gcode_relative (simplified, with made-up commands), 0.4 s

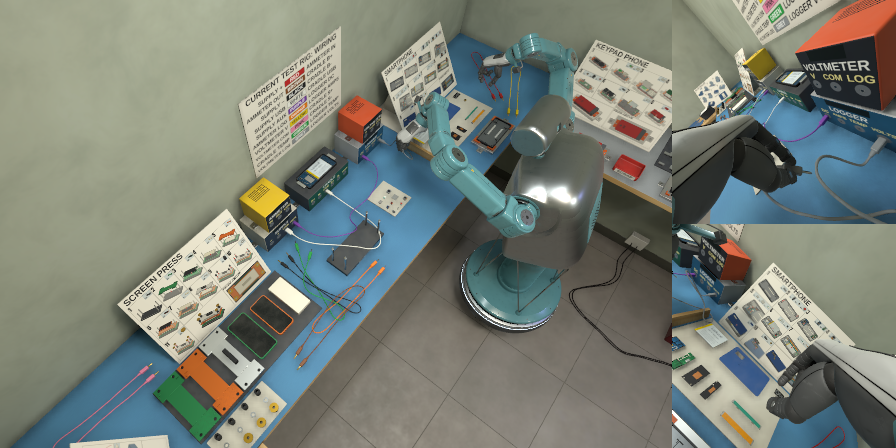R 469 -309 221, 0 4 -100, 100 -7 0, 11, tips 15 28 124, 15 65 125, 6 44 75. L 637 85 115, 10 -3 -99, -36 -93 -1, 0, tips 11 -36 125, 20 -54 127, 7 -45 63. Base. Camera 243 1246 1474, 27 -46 -85, -86 -51 -1

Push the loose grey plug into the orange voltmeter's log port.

T1 G91 G1 X0.0 Y0.0 Z0.0 A0.0 B0.0 C0.0 S11.4
T2 G91 G1 X-17.9 Y5.9 Z-15.0 A4.0 B12.7 C-1.8 S0.0
T2 M100 (thumb) 0.4 4.1 1.9
T2 M100 (index) -0.7 -6.0 2.4
